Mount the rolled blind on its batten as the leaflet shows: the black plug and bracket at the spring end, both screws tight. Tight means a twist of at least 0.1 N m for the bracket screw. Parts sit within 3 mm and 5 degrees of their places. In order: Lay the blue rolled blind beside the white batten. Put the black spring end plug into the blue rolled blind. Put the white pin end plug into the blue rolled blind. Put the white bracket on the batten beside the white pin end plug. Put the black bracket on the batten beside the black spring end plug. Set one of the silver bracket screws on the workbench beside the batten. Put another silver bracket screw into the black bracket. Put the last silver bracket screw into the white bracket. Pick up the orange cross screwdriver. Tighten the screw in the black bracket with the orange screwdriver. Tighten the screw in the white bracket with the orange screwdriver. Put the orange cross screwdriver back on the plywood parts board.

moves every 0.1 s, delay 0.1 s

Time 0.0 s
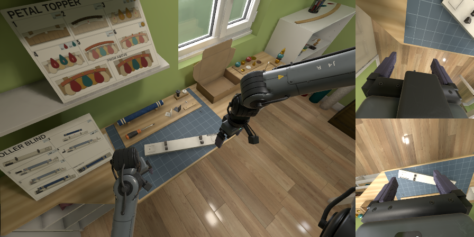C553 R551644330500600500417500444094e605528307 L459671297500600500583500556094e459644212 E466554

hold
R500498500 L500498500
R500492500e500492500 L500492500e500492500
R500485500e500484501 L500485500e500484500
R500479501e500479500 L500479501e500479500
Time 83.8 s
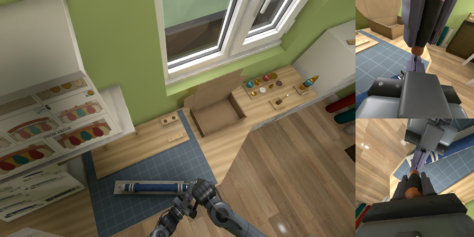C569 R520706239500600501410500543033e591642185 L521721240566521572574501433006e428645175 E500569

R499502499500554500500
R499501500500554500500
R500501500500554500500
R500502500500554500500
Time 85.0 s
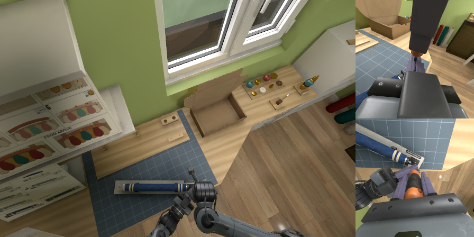C569 R520707239500600499582501557040e588645198 L521721241566521573574500433006e429645175 E500569

hold
R500500501
hold
hold
R500500500500477500500
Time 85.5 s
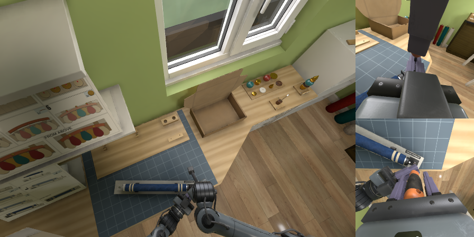C569 R520707239500600500582500557044e588645197 L522721241566521573574500433006e429645175 E500569

R500500500500454500500
R500500500500446501500
R500500501500446501500
R500500499500446500500
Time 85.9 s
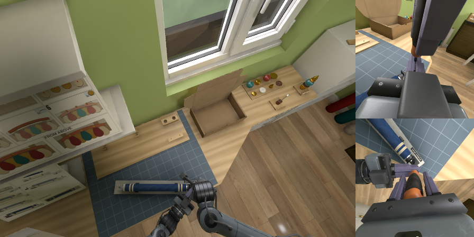C569 R520707239500600499529501596044e589644191 L522721241566521573574500433006e429645175 E500569

R500499500501445500500
R500499500500446501500
R500500500500446501500
R499500500500446500500
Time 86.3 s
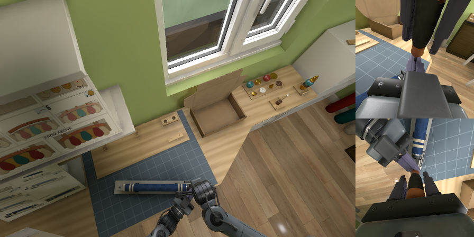C569 R520707239500600500448500586044e590642186 L522721241566521573574500433006e429645175 E500569

R500500500500446500500
R500500501500446500500
R500500499500447500500
R500500500500447500500
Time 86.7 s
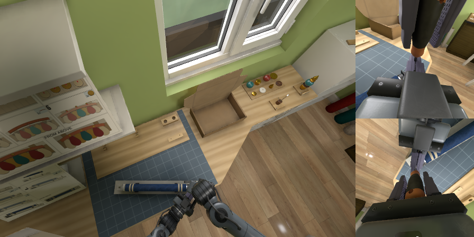C569 R520707239500600500402500519044e590641183 L522721241566521573574500433006e429645175 E500569

R500500500500446501500
R500500500500446501500
R500500500500446500500
R500500500500446499500
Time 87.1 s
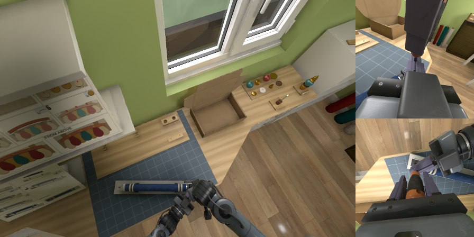C569 R520707239499600500420500439044e587641179 L522721241566521573574500433006e429645175 E500569

R499500500500446500500
R500500501500446500500
R500500500500446500500
R500499500500446500500
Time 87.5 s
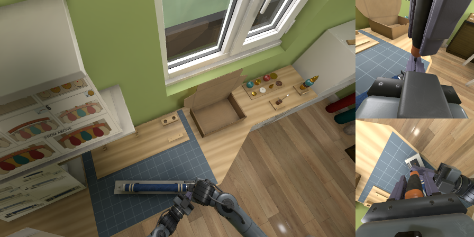C569 R520707239500600500482500402044e585642178 L522721241566521573574500433006e429645175 E500569

R500500499500447500500
R500500500500447500500
R500500501500446500500
R499500500500446500500
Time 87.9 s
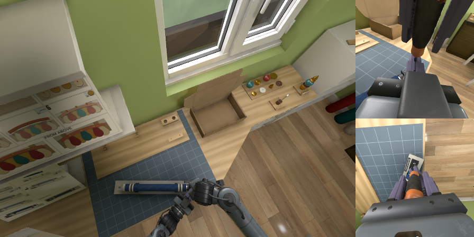C569 R520707239500600500560501420044e580643177 L522721241566521573574500433006e429645175 E500569

R500500500500446500500
R500500500500446500500
R500500500500450500500
R500500500500469499500
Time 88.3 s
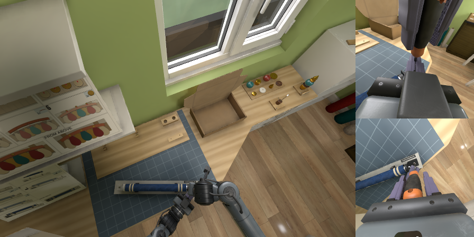C569 R520707239499600500600501501044e572645178 L522721241566521573574500433006e429645175 E500569

hold
R500500500500499500500
R500500500500500500483
hold
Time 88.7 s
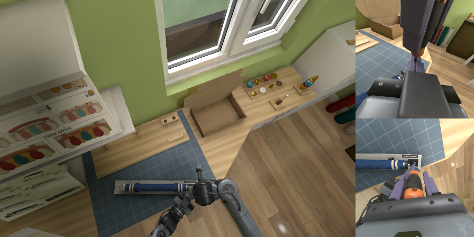C569 R520707239500600500598500520044e571645178 L522721241566521573574500433006e429645175 E500569

hold
hold
hold
hold
R500500500500504500491
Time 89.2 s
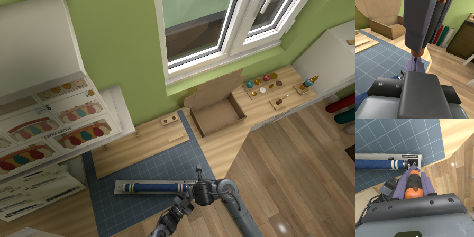C569 R520707239500600500598500519034e571645178 L522721241566521573574500433006e429645175 E500569

R500500500500524500500
R500501500500544500500
R500501500500552500500
R500501501500555500500
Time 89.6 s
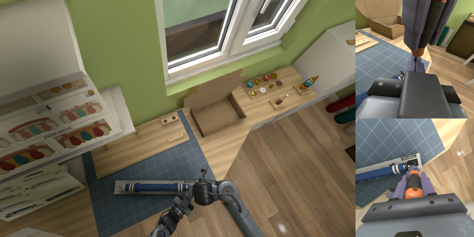C569 R520707239500600500597500474034e575644177 L522721241566521572574501433006e429645175 E500569

R500502500500554500500
R501501500500554500500
R501501500500554500500
R501501500500555500500 L500500501
